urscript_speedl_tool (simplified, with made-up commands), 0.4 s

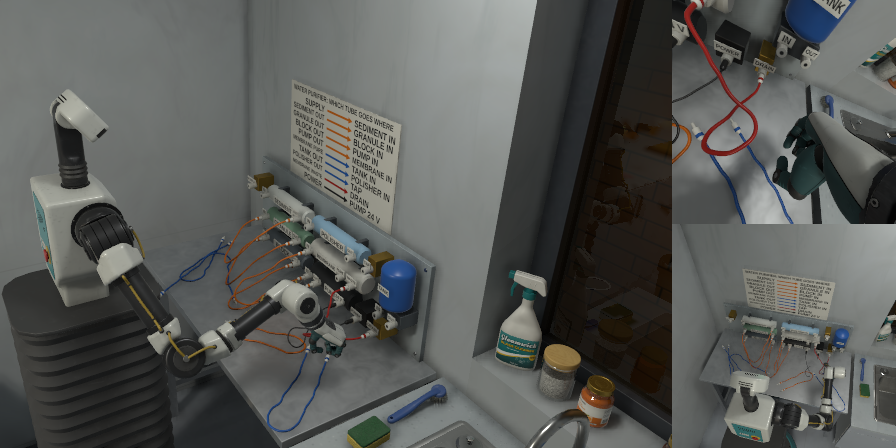R 18 1050 1334, -15 99 6, 96 13 24, 5, tips 18 33 106, 18 62 107, 6 43 74, -10 40 66, -21 39 59. Base. Camera 1970, 2 44 90, 100 -5 0

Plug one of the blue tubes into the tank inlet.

speedl(in_tool([-0.010, 0.006, 0.004, 0.00, 0.01, 0.00]), a=5)
rq_move(242)
set_thumb([0.000, 0.000, 0.000])
set_index([0.000, 0.000, 0.000])
set_middle([0.000, 0.000, 0.000])
set_ring([0.000, 0.000, 0.000])
set_little([0.000, 0.000, 0.000])
set_base([0.000, -0.001, -0.001])
